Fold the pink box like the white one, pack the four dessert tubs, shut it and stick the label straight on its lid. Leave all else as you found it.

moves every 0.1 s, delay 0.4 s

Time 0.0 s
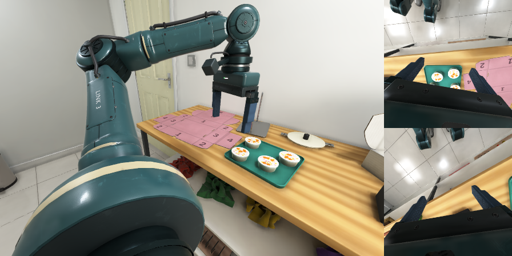C525 R584559274500600499455501589110e598515201 L524540343499600500454500589110e451502340 E563525

hold
R500498500 L500499500
R500495500e500495500 L500495500e500495500
R500489500e500489500 L500489500e500488500
R500484500e500483500 L500483500e500483500
R500479500e500480500 L500479500e500480500
R500475500e499477500 L500475500e501477499
R500475500e499477500 L500475500e500477499
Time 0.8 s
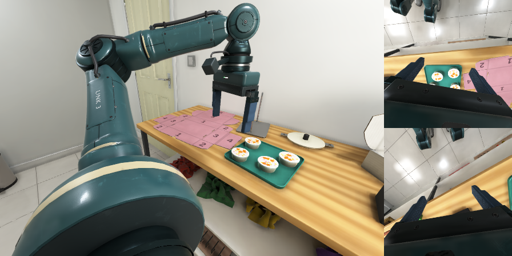C525 R584558274500600499455501589110e598516201 L524539343499600500454500589110e451503340 E563525

R500477500e499478500 L500476500e500478499
R500480500e500480500 L500480500e500480500
R500480500e500480500 L500480500e500480500
R500481500e501480500 L500481500e500480500
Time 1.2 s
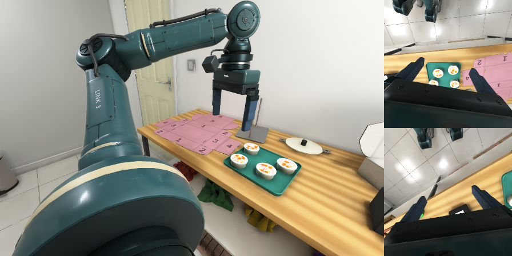C525 R584557274500600499455501589110e598516201 L524538343499600500454500589110e451503339 E563525

R500479500e500479500 L500479500e500479500
R500480500e500480500 L500480500e500480500
R500481500e500481500 L500481500e500481500
R500482500e500481500 L500482500e500481500
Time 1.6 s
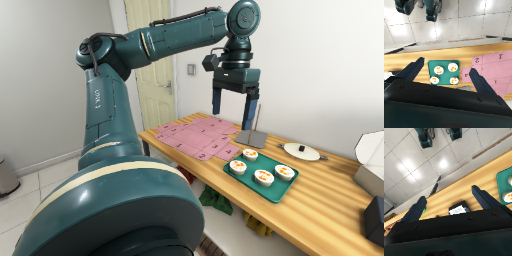C525 R584557274500600499455501589110e598515201 L524538343499600500454500589110e452503339 E563525

R500480500e500481500 L500481500e500480500
R500479500e500480500 L500479500e500479500
R500479500e500479500 L500479500e500479500
R500481500e500479500 L500480500e500480501
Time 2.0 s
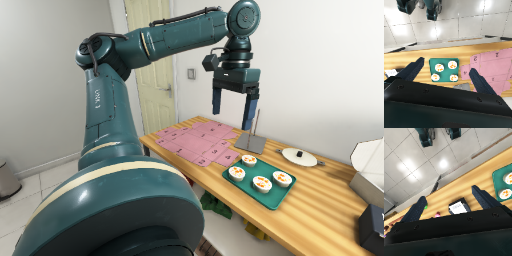C525 R584557274500600499455501589110e598515201 L524538343499600500454500589110e452502339 E563525

R500480500e500479500 L500480500e500480501
R500479500e500479500 L500479500e500479500
R500479500e500480500 L500479500e500479500
R500480500e500480500 L500480500e500479500
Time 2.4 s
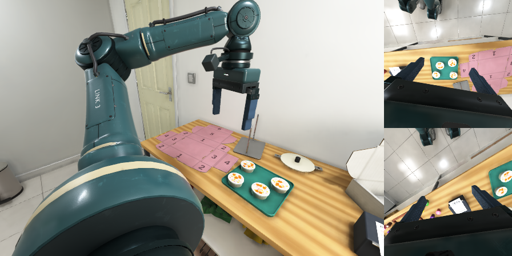C525 R584557274500600499455501589110e598516201 L524538343499600500454500589110e451503339 E563525

R500483500e501481500 L500483500e499481501
R500487500e501483500 L500487500e499483502
R500493500e501490500 L500493500e499490502
hold
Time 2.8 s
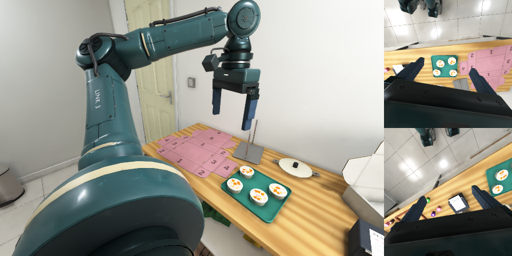C525 R584557274500600499455501589110e598516201 L524538343499600500454500589110e452503339 E563525

hold
hold
R500498500
hold
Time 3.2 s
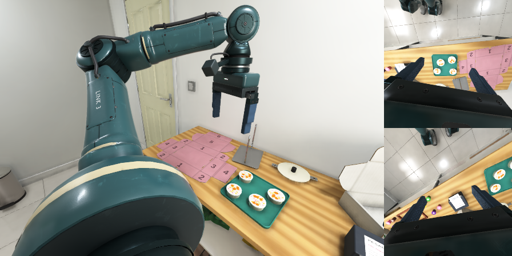C525 R584559274500600499455501589110e598516201 L524540343499600500454500589110e451503340 E563525

hold
B500502501
B501505502
B501507503
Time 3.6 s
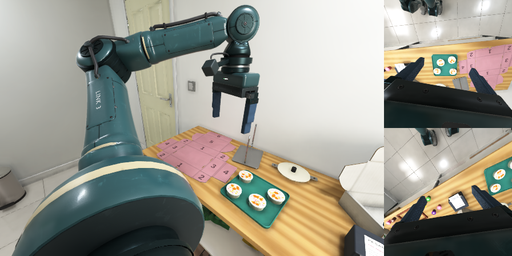C525 R584559274500600499455501589110e598515201 L524540343499600500454500589110e451503340 E563525

B501509503
B501512504
B502515505
B502517506
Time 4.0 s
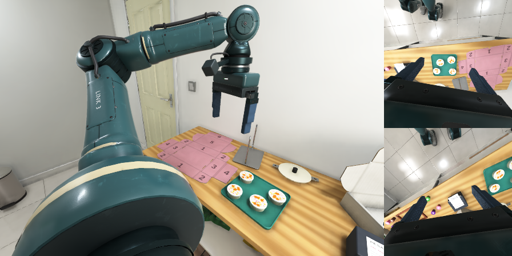C525 R584559274500600499455501589110e598515201 L524540343499600500454500589110e451503340 E563525

L500500501 B502519507
B502521508
B503523509
B503525509
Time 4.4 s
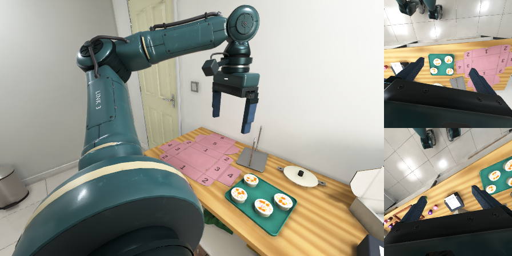C525 R584559274500600499455501589110e598515200 L524540343499600500454500589110e452503339 E563525

B503527510
B503529511
B503531512
B504533512
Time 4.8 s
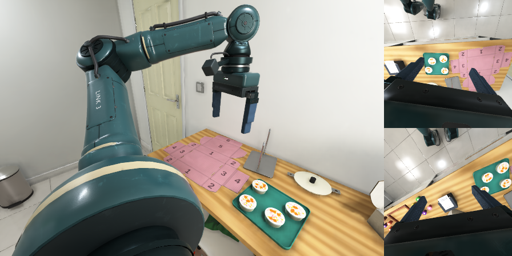C525 R584559274500600499455501589110e598515199 L524540343499600500454500589110e452503339 E563525

B504534512
B504535513
B504536514
B504538514
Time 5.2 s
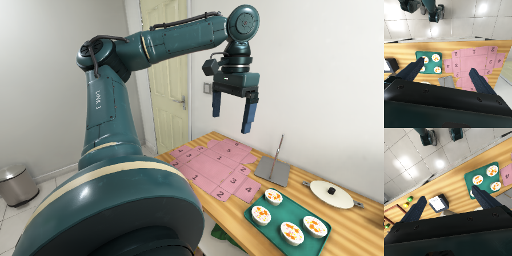C525 R584559274500600499455501589110e599515199 L524540343499600500454500589110e452503338 E563525

B504539514
B504540515
B504540515
B504541515
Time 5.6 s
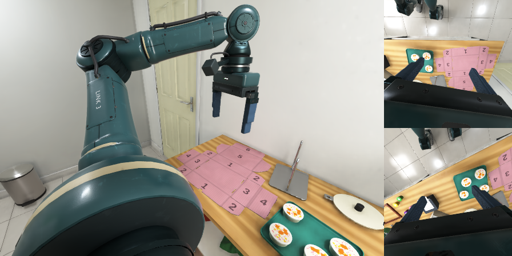C525 R584559274500600499455501589110e599515199 L524540343499600500454500589110e453503338 E563525

B504541515
B505541516
B505541515
B505542515
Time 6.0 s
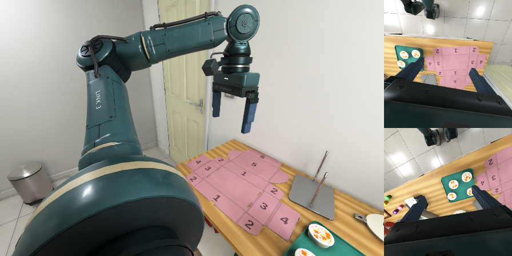C525 R584559274500600499455501589110e599515198 L524540343499600500454500589110e453502338 E563525

B504542515
B504540515
B504540515
B504539515
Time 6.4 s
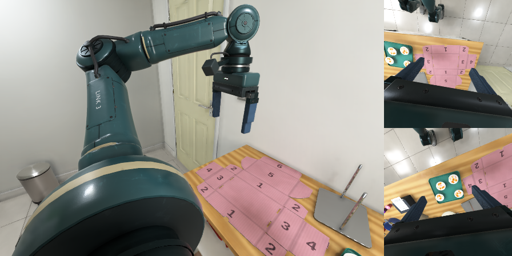C525 R584559274500600499455501589110e599515198 L524540343499600500454500589110e452503338 E563525

B504538514
B504538514
B504537514
B504535513
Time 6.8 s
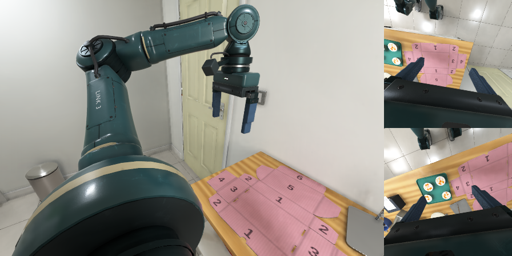C525 R584559274500600499455501589110e599515199 L524540343499600500454500589110e453503338 E563525

B504533512
B504532512
B503531512
B503529511
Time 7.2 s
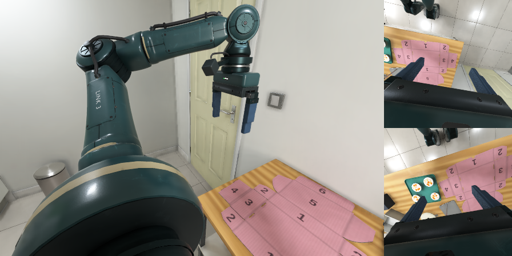C525 R584559274500600499455501589110e599515199 L524540343499600500454500589110e452502338 E563525

B503527510
B503525509
B503523508
B502521508
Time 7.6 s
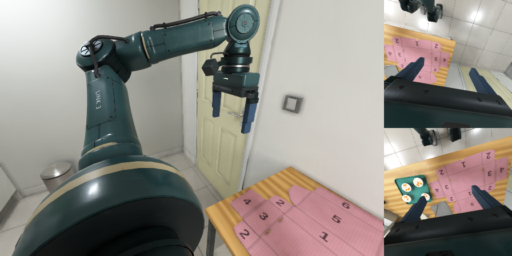C525 R584559274500600499455501589110e599515199 L524540343499600500454500589110e452502338 E563525

B502519507
B502516506
B502514505
B501512504
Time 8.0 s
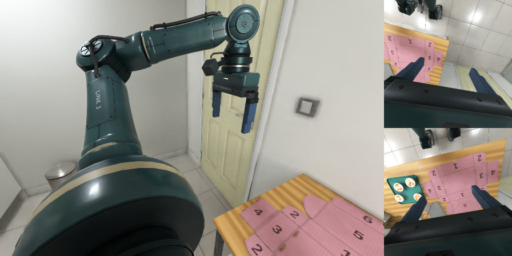C525 R584559274500600499455501589110e598515199 L524540343499600500454500589110e452502339 E563525

B501509503
B501506503
B501504502
hold
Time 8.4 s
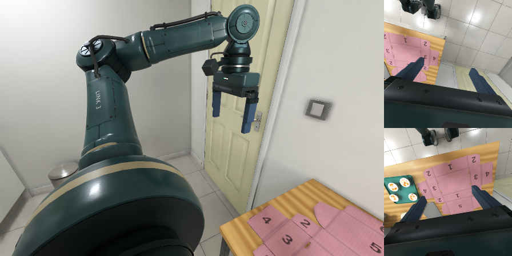C525 R584559274500600499455501589110e598515200 L524540343499600500454500589110e452502339 E563525

hold
hold
E498501
E484506
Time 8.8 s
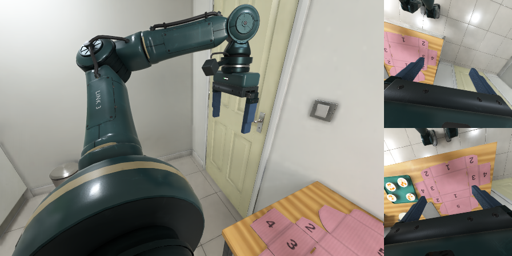C525 R584559274500600499455501589110e598515201 L524540343499600500454500589110e451502340 E563525

E457516
E424528
E392540
E368549
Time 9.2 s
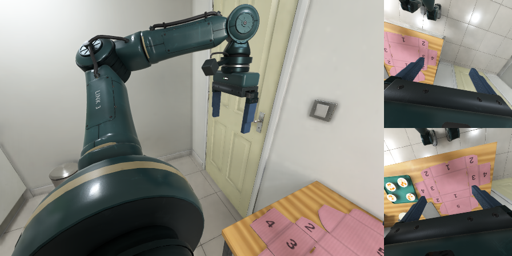C525 R584559274500600499454501589110e598515201 L524540343499600500454500589110e451502340 E563525

E356554
E356554
E370548
E395539
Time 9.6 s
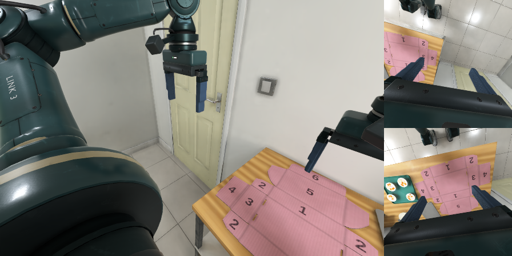C532 R565556299500600499428501570110e602513235 L486537345499600500428500569110e418500319 E544532

E430526
hold
hold
hold
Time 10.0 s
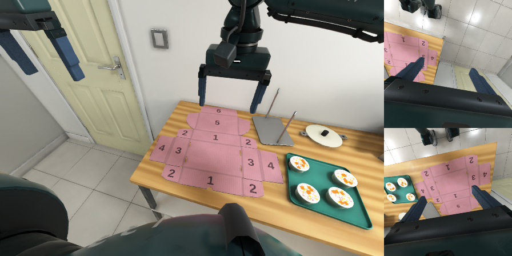C545 R514552326501600500402501518110e581508293 L423533320500600500401500517110e381495260 E510545

hold
hold
hold
hold
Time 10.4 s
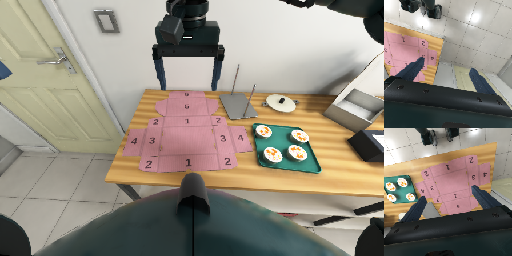C549 R497551328501600500400501500110e568507307 L408532306500600500400500499110e378494239 E500549

hold
R498501498499501502500
R494502496497502504500
R490503494495503506500e502503501
R486503491494505509500e504504501
R483502488492508512500e506505501
R480501486489509514500e507507501
R476499484486511516500e508509502
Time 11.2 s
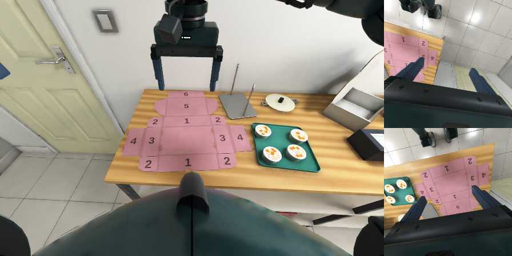C549 R496551327498600498400498501110e568508308 L408532305500600500400500499110e378494239 E500549

R473496483483513518500e509511502
R471490482481516520500e511512502
R470485483478519520500e513513501
R469479486474521521500e513514501
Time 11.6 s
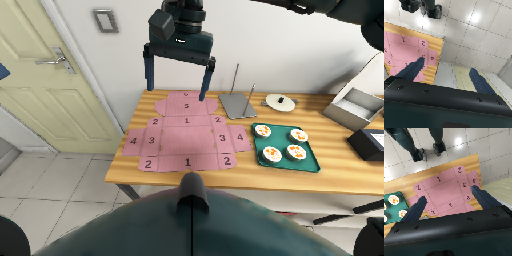C549 R488552322481597487402483512110e570510308 L408531305500600500400500499110e378494239 E500549

R470473491470523521500e513516501
R473467497466524521500e513517501
R477463505463526520500e515518500
R482461515459527519500e515518499
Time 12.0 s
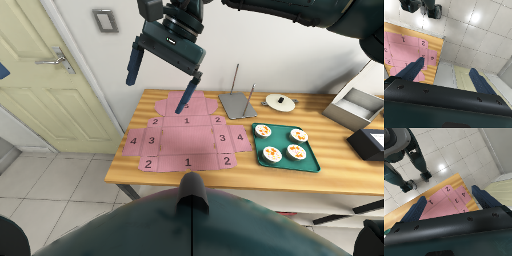C549 R476548315451582470416465541110e575514309 L408531305500600500400500499110e378494239 E500549

R489461525456528519500e516519498
R496465537453529518500e517520497
R504472546450529517500e515521497
R512481555447529516500e517520495
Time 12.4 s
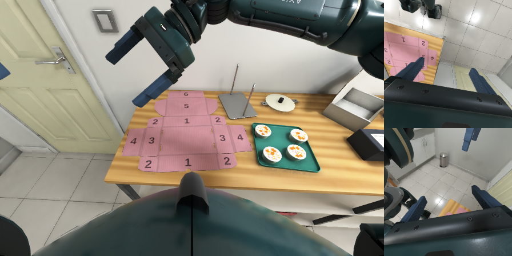C549 R465535313419545462448476582110e580521309 L408532305500600499400500499110e378494239 E500549

R520494561445529515500
R527509565444530515500
R534525563443530514500
R541540558443529513500
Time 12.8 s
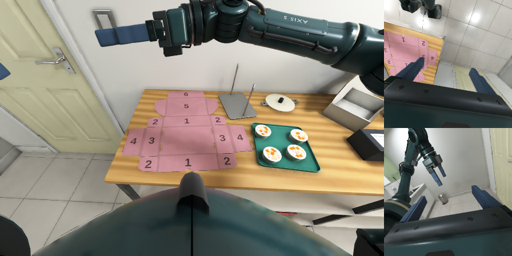C549 R462520327401502485487532594110e586529308 L408532305500600500400500499110e378494239 E500549

R546554549443529512500e517519490
R548565537444529511500e515520490
R550574525444530510500e513519490
R552576512446531510500e513517489
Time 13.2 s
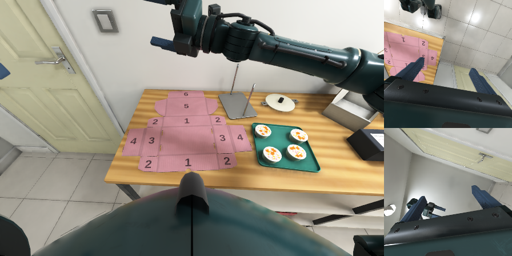C549 R473523353406490533504591541110e593537305 L408532305500600500400500499110e378494239 E500549

R553575499448532510500e514514488
R553571488451534509500
R552565479455535508500
R549558471458534507500
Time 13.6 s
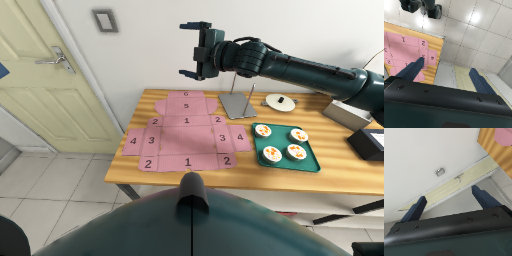C549 R492548370428520567489591460110e600544301 L408531305500600500400500499110e378494239 E500549

R547551466462534505500
R543543462466533502500
R539536460469531499500
R536529460472528498500e507507491
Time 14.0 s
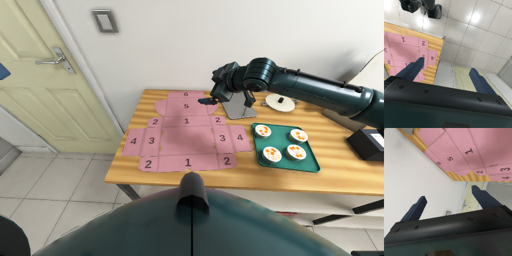C549 R514579367455562564449541425110e605551296 L408532305500600499400500499110e378494239 E500549

R532523462476525497500e506508491
R528517464479522495500e506506492
R524512468483519495500e504503494
R520509472485516495500e505502494
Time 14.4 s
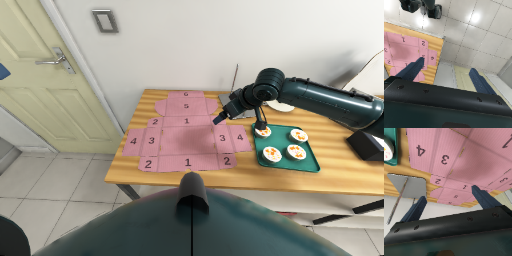C549 R533598352478589540416503447110e610554291 L408532305500600500400500499110e378494239 E500549

R517507476488513495500e504502495
R513504481491510496500e503501496
R509502487494507497500e502502497
R505501492496504498500
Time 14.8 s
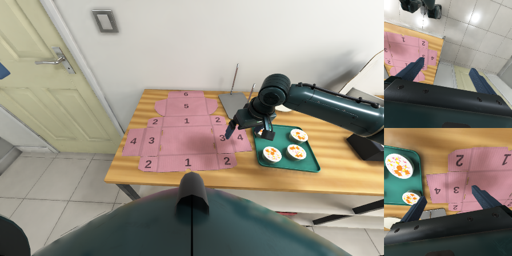C549 R545606336492599515403496478110e613556287 L408532305500600500400500499110e378494239 E500549

hold
hold
hold
hold
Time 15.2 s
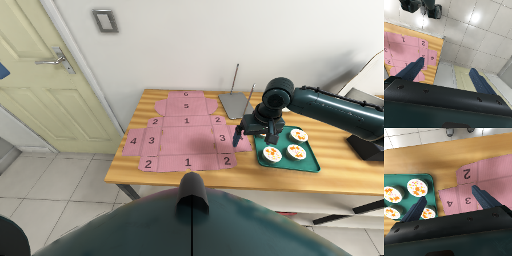C549 R551608328499600502400499494110e615557285 L408531305500600500400500499110e378494239 E500549

hold
L499501500
L496503500500498500500
L491507499500496499500
L486512499500494498500
L481517499501492498500e490517493
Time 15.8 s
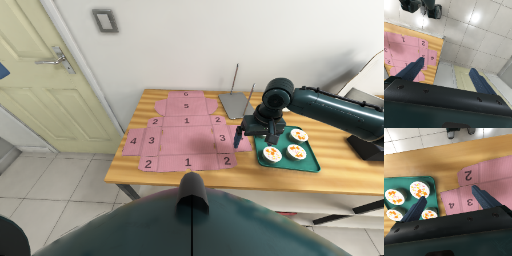C549 R552608327500600500400500495110e614557285 L408531305500600500400500499110e378494239 E500549

L479523499500490497500e488521492
L479528499500489496500e487526493
L479535499499489496500
L482540500498490496500
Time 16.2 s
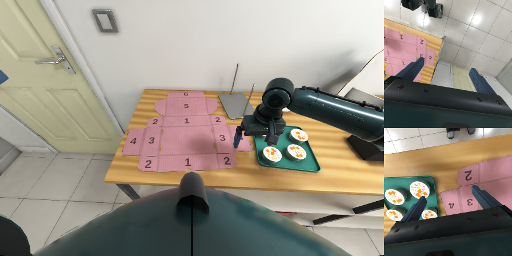C549 R552608327500600500400500495110e614557285 L404535305502600500400502492110e376497238 E500549

L487545502497490496500
L494550504497491496500e489541505
L503553506497493496500e491545510
L512554508497496496500e493546515
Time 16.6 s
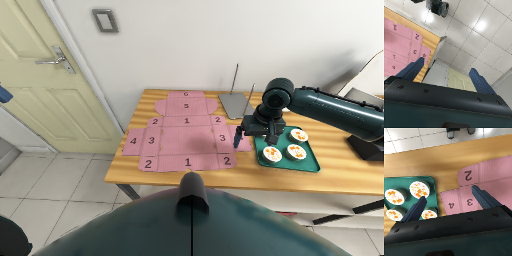C549 R552608327500600500400500495110e614557285 L395548304507600500403507477110e370509235 E500549

L520553511497498497500
L528549513497501499500e500543526
L535547513497503500500e505540531
L541541515499505501500e509534535
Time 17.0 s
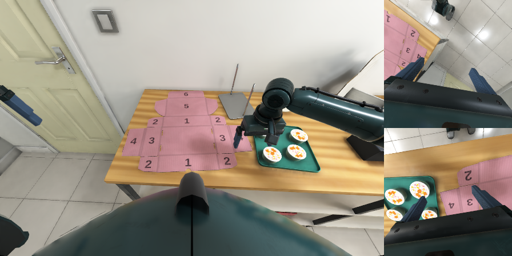C549 R552608327500600500400500495110e615557285 L394570306514599497407512465110e365526237 E500549

L545536515500507502500e511529535
L545530514501508503500e514524536
L545525512502508503500e516519536
L543520511503508504500e516513534
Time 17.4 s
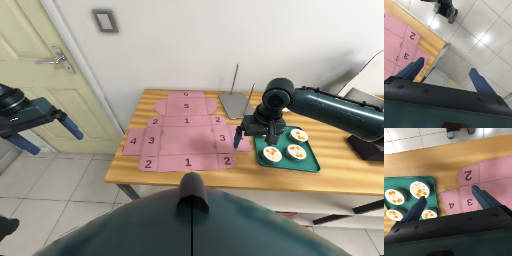C549 R552608327500600500400500495110e615557285 L406590312516598492407512467110e366544247 E500549

L539515509504509505500e517510532
L535511507504509505500e516505529
L530509506504507504500e515503525
L524506505504506503500e512502519
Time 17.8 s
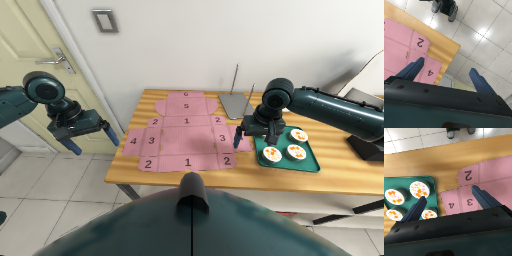C549 R552608327500600500400500495110e614557285 L426603317510599492403508478110e371555263 E500549

L518504503503505502500e510502514
L513503502502504502500e507499511
L507502501
L503500500501501500500
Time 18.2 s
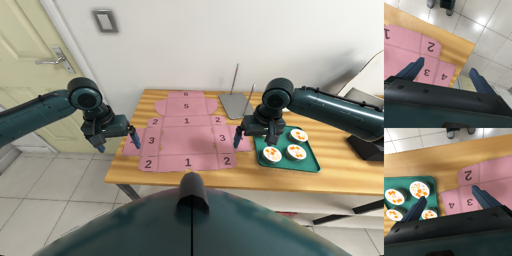C549 R552608327500600500400500495110e614557285 L440607321502600497401502490110e378558275 E500549

hold
hold
hold
R500502500500500500460 L499502501500500500460
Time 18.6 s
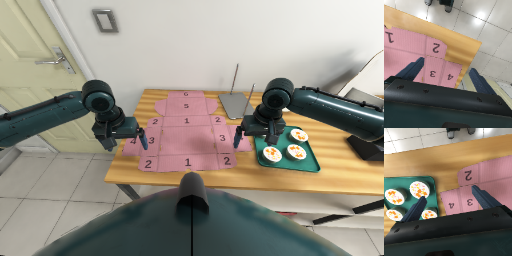C549 R552608327500600500400500495110e614557285 L444608321500600499400500495110e382558280 E500549

R500504500500500500460 L499504500500500500460
R500506500500500500460 L500506500500500500460
R500506500500500500460 L500507500500500500460
R500507500500500500460 L500507500500500500460
R500507500500500500460 L500507500500500500460
